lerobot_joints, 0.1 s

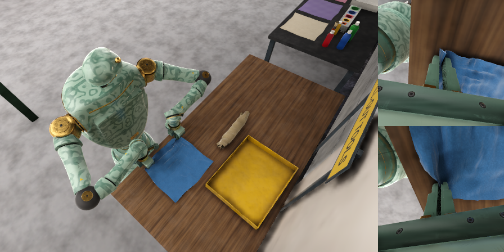R joints 87 27 -102 127 -142 100 -19, 332 -73 13, 0 0 -100, 100 2 0, 3. L joints 79 47 -94 135 97 -104 32, 333 165 13, 1 0 -100, 100 1 1, 8. Torso joints 263. Base. Camera 849 -243 1106, -39 39 -83, 76 65 -5
{"right_j1.pos": 86.5, "right_j2.pos": 27.1, "right_j3.pos": -101.7, "right_j4.pos": 127.2, "right_j5.pos": -142.5, "right_j6.pos": 100.4, "right_j7.pos": -19.3, "right_grip.pos": 3, "left_j1.pos": 78.8, "left_j2.pos": 47.5, "left_j3.pos": -94.4, "left_j4.pos": 135.3, "left_j5.pos": 97.1, "left_j6.pos": -104.3, "left_j7.pos": 32.5, "left_grip.pos": 7, "t1.pos": 263.1, "forward.pos": 0.0, "left.pos": 0.0, "turn_left.pos": 0.0}

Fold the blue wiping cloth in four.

{"right_j1.pos": 88.2, "right_j2.pos": 27.3, "right_j3.pos": -100.2, "right_j4.pos": 126.8, "right_j5.pos": -140.0, "right_j6.pos": 101.2, "right_j7.pos": -20.7, "right_grip.pos": 0, "left_j1.pos": 81.2, "left_j2.pos": 47.7, "left_j3.pos": -93.5, "left_j4.pos": 135.1, "left_j5.pos": 100.7, "left_j6.pos": -104.7, "left_j7.pos": 31.9, "left_grip.pos": 7, "t1.pos": 262.7, "forward.pos": 0.0, "left.pos": 0.0, "turn_left.pos": 0.0}
